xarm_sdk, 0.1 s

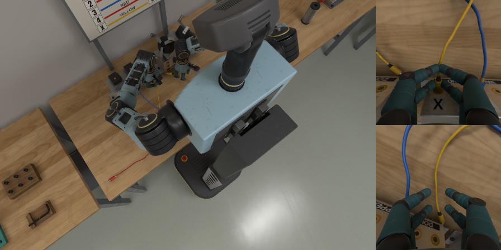R 418 -94 45, 1 0 -100, -47 88 0, 25, tips 19 -21 131, 19 21 131, -19 20 131, -19 -20 131. L 466 66 62, 1 0 -100, -2 100 0, 0, tips 19 6 127, 19 -4 127, -19 -11 129, -19 12 129. Base. Camera -114 265 1147, 25 -18 -95, -60 -80 -1
right.set_servo_cartesian([418.3, -93.9, 45.0, 180.0, 0.4, -151.7])
right.set_gripper_position(190)
right.move_thumb(18.7, -20.6, 131.2)
right.move_index(18.6, 20.5, 131.2)
right.move_middle(-18.6, 20.4, 131.1)
right.move_ring(-18.6, -19.9, 130.8)
left.set_servo_cartesian([466.4, 66.4, 61.7, -179.9, 0.6, -178.6])
left.set_gripper_position(0)
left.move_thumb(18.8, 6.1, 126.5)
left.move_index(18.6, -3.8, 126.6)
left.move_middle(-18.6, -11.3, 129.2)
left.move_ring(-18.6, 11.5, 129.3)
base.move(0.0, 0.0, 0.0)

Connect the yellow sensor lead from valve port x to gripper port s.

right.set_servo_cartesian([415.8, -99.7, 42.4, 179.9, 0.3, -148.2])
right.set_gripper_position(196)
right.move_thumb(18.8, -20.9, 131.3)
right.move_index(18.6, 21.3, 131.1)
right.move_middle(-18.6, 20.6, 131.3)
right.move_ring(-18.6, -20.3, 130.9)
left.set_servo_cartesian([466.2, 66.7, 61.8, -179.9, 0.6, -178.6])
left.move_thumb(18.5, -20.1, 107.9)
left.move_index(18.6, 32.9, 90.9)
left.move_middle(-18.6, 33.4, 87.6)
left.move_ring(-18.6, -33.8, 87.5)
base.move(0.2, 0.0, 0.0)
